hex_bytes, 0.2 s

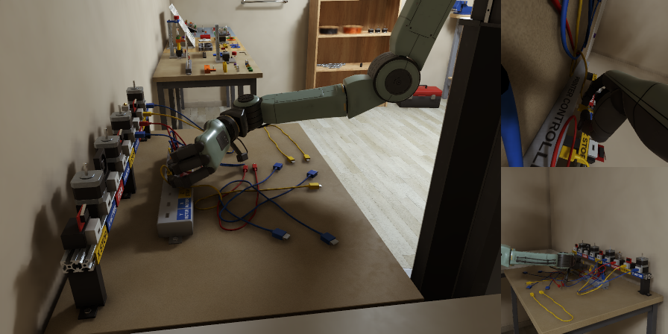R -184 379 752, -91 33 -24, 22 -9 -97, 0, tips 20 43 128, 28 68 131, 8 54 76, -14 52 67. Base. Camera 434, 0 43 90, 100 1 0

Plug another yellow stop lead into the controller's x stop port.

80F801802800800800FFF800800800800800800800800800800800800800800800
